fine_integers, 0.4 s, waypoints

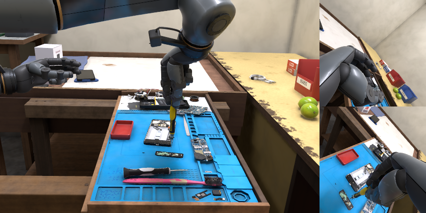R 730 -206 137, 4 2 -100, 12 99 2, 3, tips 17 35 123, 24 57 124, 6 54 125, -14 43 56. L 550 23 159, 89 -45 -2, -45 -89 -5, 43, tips 17 -17 124, 26 -76 125, 6 -76 125, -13 -40 67. Camera 451 -746 353, 39 85 -36, 91 -40 3
72957,-20629,13698,1926,31015,319,347,1660,3528,12313,2437,5677,12442,560,5374,12466,-1362,4342,5598,54980,2308,15912,19902,-5249,19651,4292,1670,-1689,12354,2622,-7641,12497,560,-7620,12477,-1311,-4028,6668

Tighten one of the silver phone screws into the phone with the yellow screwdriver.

72947,-20692,13544,1930,31031,208,0,1758,4675,11989,2334,4947,12252,560,4801,12153,-1342,4349,5595,54995,2256,16038,19913,-5212,19679,4293,1682,-1697,12356,2609,-7647,12494,560,-7644,12484,-1321,-4038,6628
